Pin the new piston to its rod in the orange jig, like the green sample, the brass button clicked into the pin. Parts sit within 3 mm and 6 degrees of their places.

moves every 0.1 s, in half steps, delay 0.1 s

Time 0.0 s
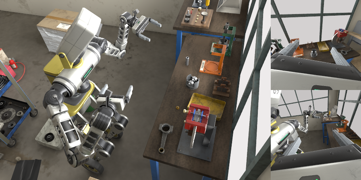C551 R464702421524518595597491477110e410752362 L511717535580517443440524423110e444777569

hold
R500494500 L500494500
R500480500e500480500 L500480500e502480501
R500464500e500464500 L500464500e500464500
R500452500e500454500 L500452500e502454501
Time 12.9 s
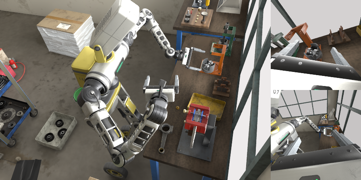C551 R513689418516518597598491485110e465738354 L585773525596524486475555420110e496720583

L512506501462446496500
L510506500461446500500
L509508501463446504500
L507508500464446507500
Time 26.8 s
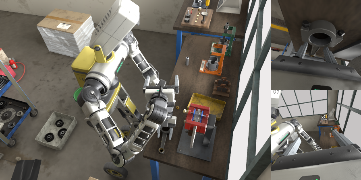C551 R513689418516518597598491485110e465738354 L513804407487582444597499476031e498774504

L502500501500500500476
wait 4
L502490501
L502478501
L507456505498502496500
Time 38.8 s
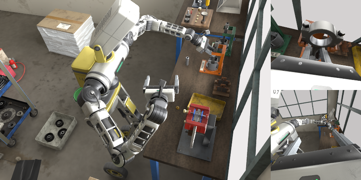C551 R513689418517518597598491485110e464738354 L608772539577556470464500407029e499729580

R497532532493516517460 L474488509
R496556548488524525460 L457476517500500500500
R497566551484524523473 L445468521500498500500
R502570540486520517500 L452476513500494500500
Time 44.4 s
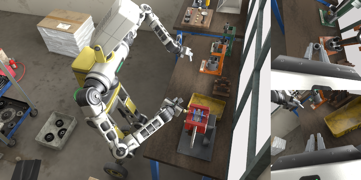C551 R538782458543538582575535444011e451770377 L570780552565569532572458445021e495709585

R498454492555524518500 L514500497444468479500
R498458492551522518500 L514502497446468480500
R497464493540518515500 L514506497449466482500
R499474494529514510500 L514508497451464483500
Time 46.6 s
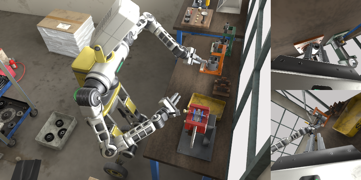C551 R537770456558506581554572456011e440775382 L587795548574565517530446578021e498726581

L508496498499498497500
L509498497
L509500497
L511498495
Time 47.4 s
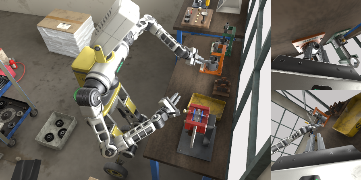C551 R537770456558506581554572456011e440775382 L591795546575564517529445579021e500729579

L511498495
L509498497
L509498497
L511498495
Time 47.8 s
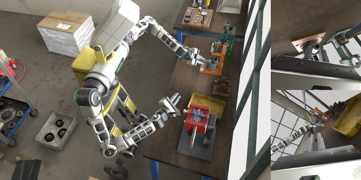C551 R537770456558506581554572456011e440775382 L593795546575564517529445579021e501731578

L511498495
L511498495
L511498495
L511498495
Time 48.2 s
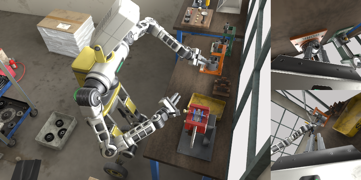C551 R537770456558506581554572456011e440775382 L596795545575564517529445579021e502733576

L509498497
L507498497
hold
hold
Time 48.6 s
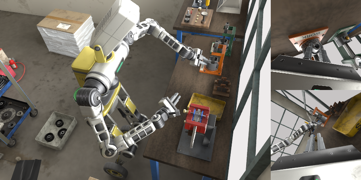C551 R537770456558506581554572456011e440775382 L597795544575564517529445579021e503734576

L500498500
hold
L502498501500500500519
hold
L500500500
hold
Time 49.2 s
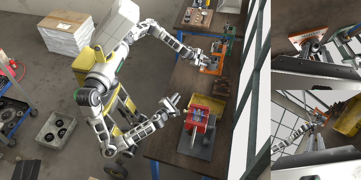C551 R537770456558506581554572456011e440775382 L598794544575564517529445579040e503734576

L494500498
L488496499
L476488500
L457480500500502500500
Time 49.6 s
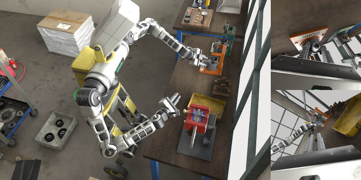C551 R537770456558506581554572456011e440775382 L595793544575564517529445579040e502732577

L443474488497508498500
L436472466491516496500
L432476437485528494500
L429478413481538492500
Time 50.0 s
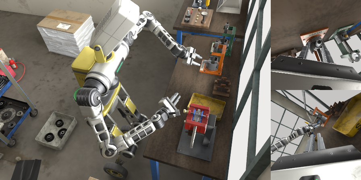C551 R537770456558506581554572456011e440775382 L584788539577563508534448578040e498724582

L424480398478546490500
L425480393475548488500
L424480395475546488500
L424478395476546486500
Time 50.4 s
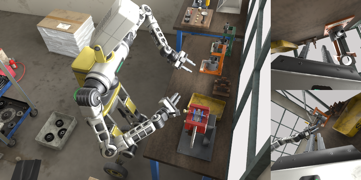C551 R537770456558506581554572456011e440775382 L568783517579555472555457571040e495714585

L422476394475548483500
L418476393474548482500
L418474393474546482500
L418474396474546482500
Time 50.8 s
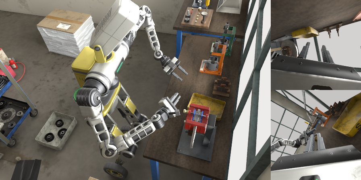C551 R537770456558506581554572456011e440775382 L550779495569537438573461557040e494715585

L422474398475544480500e498560489
L428478403475540480500e501570481
L446480415480532484500
L471490436488520489500
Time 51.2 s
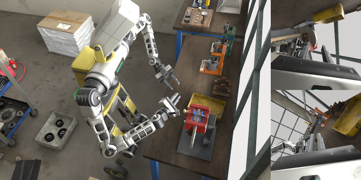C551 R537769456558506581554572456011e440775382 L534774474550515415582460540040e493728583

L490494462493510495500
L498498484
hold
hold
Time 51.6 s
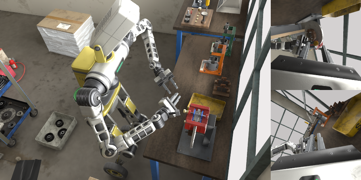C551 R537770456558506581554572456011e440775382 L532773467544510411583459537040e493736579

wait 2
R500500500 L505500493
L508500484
L514502473501500498500
L518502466
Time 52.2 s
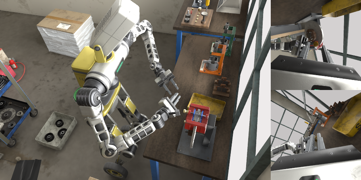C551 R537770456558506581554572456011e440775382 L533773464544510411583458537040e494740578

L517502468
L512502475
L506502487
L502502497
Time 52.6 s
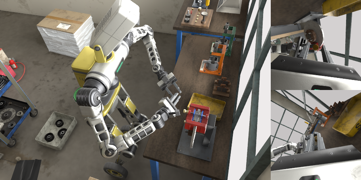C551 R537770456558506581554572456011e440775382 L536773458544510411583458536040e495745574

hold
L500500500500500500460
hold
hold
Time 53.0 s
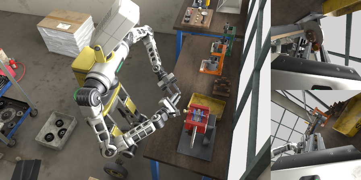C551 R537770456558506581554572456011e440775382 L536773458544510411583458536020e495745574

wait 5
R500500500500500500524
hold
hold
hold
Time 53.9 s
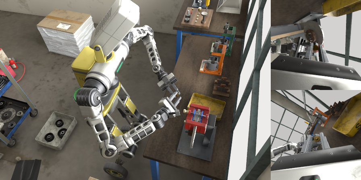C551 R537770456558506581554572456035e440775382 L536773458544511411583458536019e495745574

R498500496e494504505 L501502506
R492500490e489502502 L504506512500498500500
R485498480e481498489 L512510532501490498500
R476496464 L524516557501478496500
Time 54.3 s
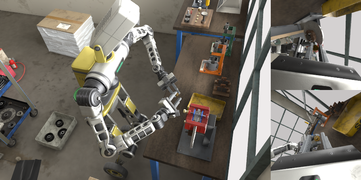C551 R536770454558506581554572456035e438775381 L537774460545511412583458537019e494744575

R470498458500500500540 L539518582502464497500
R472500464500500500540 L552518601504450498500
R481500475500500500540 L560520614507444500500
R492498490500500500540 L563522620511442505500
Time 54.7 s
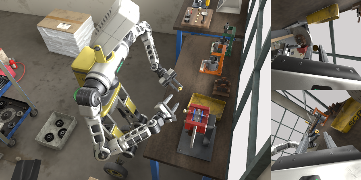C551 R531769447558506581554572456067e432774377 L544777476565511425571456555019e491739579

R499500497500500500534 L563522620512444511500
L560522618513446516500
R500500500 L557524619514450522500
L554526619514454529500
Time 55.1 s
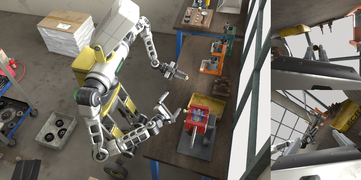C551 R530769446558506581554572456110e431773376 L557782501588521458547454575019e490732582

L553526618511460534500
L550526614505466535500
L550526611501474537500
L548526610497480539500
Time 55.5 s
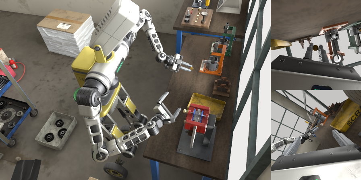C551 R530769446558506581554572456110e430773376 L570788529587547489534458585019e494717585

L548522596494486534500
L548520571491490528500
L547514542492494519500
L541510514496498509500
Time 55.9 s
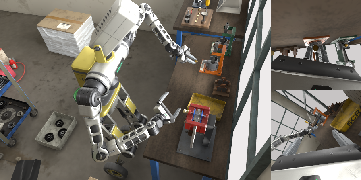C551 R530769446558506581554572456110e430773376 L581793547575566494534470589019e495713585

L527506499
L512502496
hold
hold
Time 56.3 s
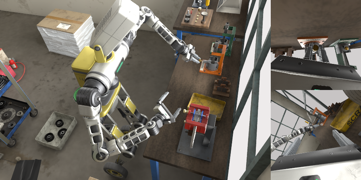C551 R530769446558506581554572456110e431773376 L586794548573568493534472590019e495717584

hold
hold
L501502498
L504502498
L506500499499498502500
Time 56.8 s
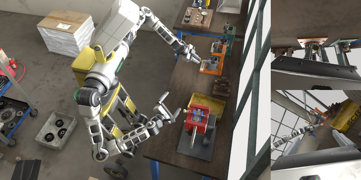C551 R530769446558506581554572456110e431773376 L586794547573568493534472590019e495718584

L507500497
L508502496
L508500496
L509500497
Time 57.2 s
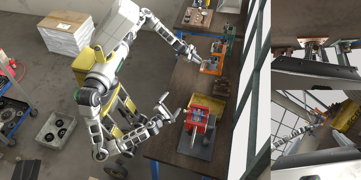C551 R530769446558506581554572456110e431773376 L587794547573568493534473590019e495719584

L509500497
L511500495
L511498495
L511500495
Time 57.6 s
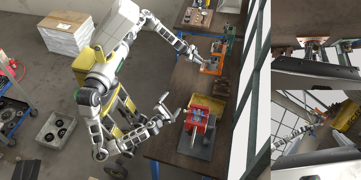C551 R530769446558506581554572456110e431773376 L590794546573568494534473590019e496721583

L512500496
L511500498
L509500497
L511498495
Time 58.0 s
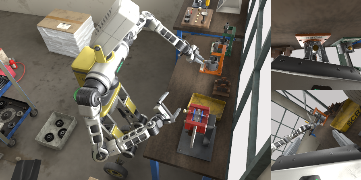C551 R530769446558506581554572456110e431773376 L592794545573568493534473590019e497724582

L511498495
L509500497
L511500495
L511500495
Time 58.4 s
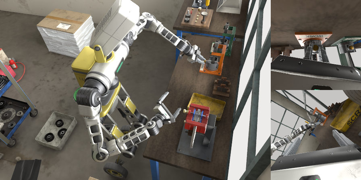C551 R530769446558506581554572456110e431773376 L594794544573568494534473590019e498726581

L512500496
L511500498
L509500497
L509500497
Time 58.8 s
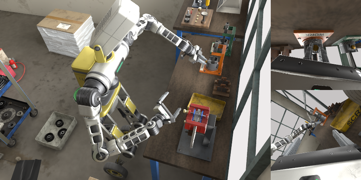C551 R530769446558506581554572456110e431773376 L596794543573568493534473590019e499728580

L511498495
L509498497
hold
hold
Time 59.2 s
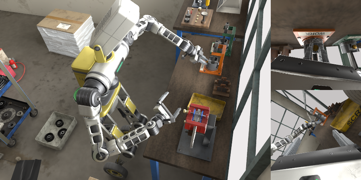C551 R530769446558506581554572456110e431773376 L598794543572569494534472590019e500729579

L504500498498500499510
hold
hold
hold
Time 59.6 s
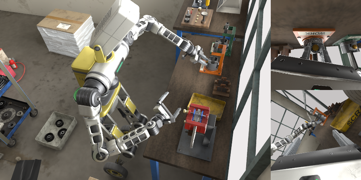C551 R530769446558506581554572456110e431773376 L598794543573568493534473590029e500729579

hold
L497500501
L493500503
L491500503
L489500505502500501500
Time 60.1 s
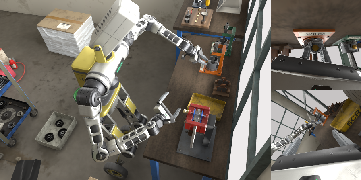C551 R530769446558506581554572456110e431773376 L597794543573568493534473590029e499729579

L489502505
L489502505
L492502502
L496500502
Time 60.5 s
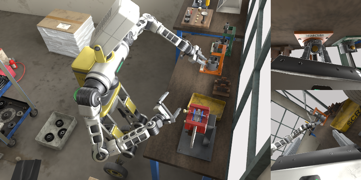C551 R530769446558506581554572456110e431773376 L595794544572569494534473590029e498727580

hold
L500500500500500500470
hold
L500500500
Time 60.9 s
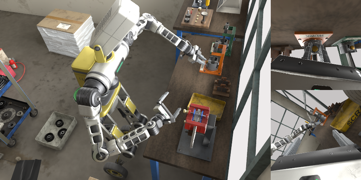C551 R530769446558506581554572456110e431773376 L595795544572569494534473590000e498727581

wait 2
L503500499
L507500497
L509500497
L511500495
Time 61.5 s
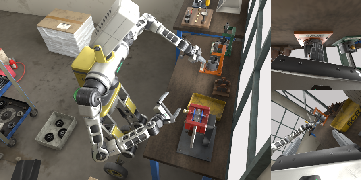C551 R530769446558506581554572456110e431773376 L596794544573569494534473590000e499728580

L511500495
L514498493
L520496492
L524494490
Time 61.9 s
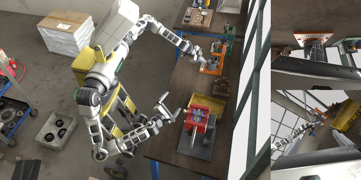C551 R529769446558506581554572456110e431773376 L596795544571570495534472590000e499729579

L525494488e514506490
L529492486e514508490
L534490482
L503502499500500500500
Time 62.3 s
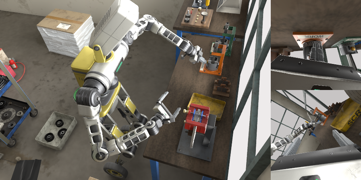C551 R529769446558506581554572456110e431773376 L596796544570571496534472590000e500729579

hold
hold
L504498498
R499500502
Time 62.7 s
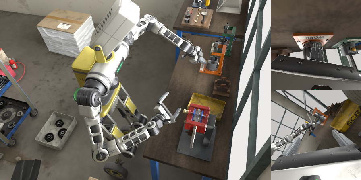C551 R530769446558506581554572456110e431773376 L597797544570572496534472590000e501729579

L503496499
L503496499
L497496501
L489494502
